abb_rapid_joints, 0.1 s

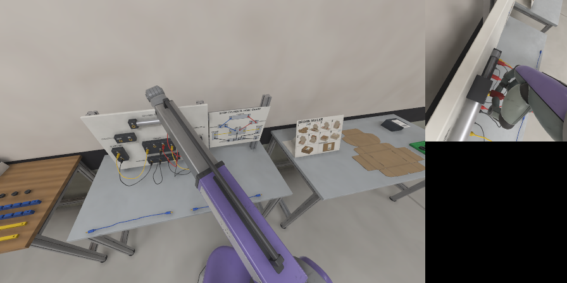R joints -48 104 306 -10 -98 126, 618 588 406, 6 55 -83, 25 -82 -52, 0, tips 17 36 104, 20 58 104, 7 33 70, -8 29 64, -17 31 56. Torso joints 696. Base. Camera 36 190 920, 70 15 -70, 21 -98 0
MoveAbsJ [-47.6,104.2,306.0,-10.3,-98.5,125.9], vmax, fine, tool0;
g_MoveTo 0.0;
Set_thumb [17.0,36.0,103.8];
Set_index [19.5,58.2,103.8];
Set_middle [6.6,32.7,70.2];
Set_ring [-7.9,28.7,63.8];
Set_little [-17.1,30.6,56.2];
Set_torso [696.4];
Set_base [0.0,0.0,0.0];

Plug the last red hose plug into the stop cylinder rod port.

MoveAbsJ [-47.5,104.2,311.9,-10.3,-98.4,125.7], vmax, fine, tool0;
g_MoveTo 0.2;
Set_thumb [18.2,49.9,95.8];
Set_index [23.1,41.3,91.8];
Set_middle [6.6,32.3,70.5];
Set_ring [-8.6,29.1,62.8];
Set_little [-16.8,30.6,56.5];
